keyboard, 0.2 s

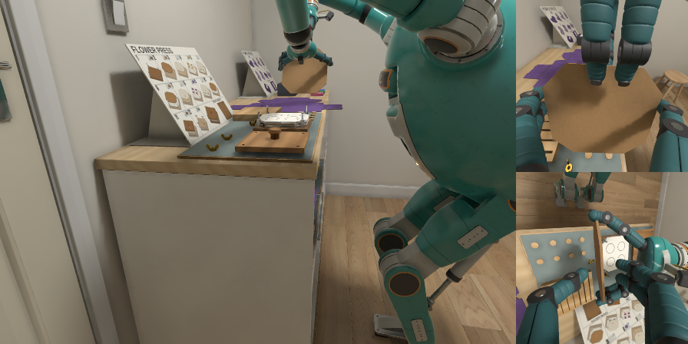R 166 -26 1131, -11 87 -49, -20 -50 -84, 38, tips 0 -28 146, 12 27 147, -12 27 147. L 158 22 1115, 22 40 89, 97 0 -24, 126, tips 0 84 140, 12 -83 141, -12 -83 141. Base. Camera 1016, -1 34 94, 100 4 0

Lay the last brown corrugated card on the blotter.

R> z4
